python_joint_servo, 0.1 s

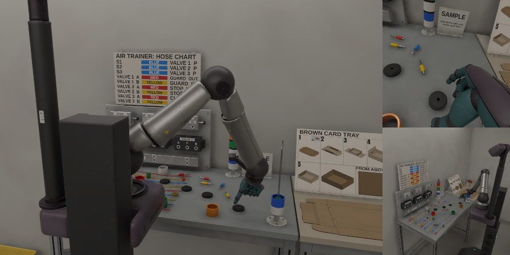R joints 72 51 16 100 64 33 -91, 426 -329 68, 15 41 -90, 94 -34 0, 51, tips 15 2 124, 15 92 126, 7 44 74, -10 40 66, -21 39 60. Torso joints 761. Base. Camera -793 -395 641, 95 21 -24, 22 -98 1
arm.servo_j([1.257, 0.897, 0.274, 1.737, 1.121, 0.576, -1.592])
arm.gripper.move(0.051)
arm.move_thumb(0.015, 0.002, 0.124)
arm.move_index(0.015, 0.092, 0.126)
arm.move_middle(0.007, 0.044, 0.074)
arm.move_ring(-0.010, 0.040, 0.066)
arm.move_little(-0.021, 0.039, 0.060)
torso.move(0.761)
base.move(0.000, 0.000, 0.000)

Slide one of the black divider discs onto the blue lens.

arm.servo_j([1.229, 0.928, 0.296, 1.717, 1.145, 0.534, -1.598])
arm.gripper.move(0.052)
arm.move_thumb(0.015, 0.001, 0.124)
arm.move_index(0.015, 0.093, 0.126)
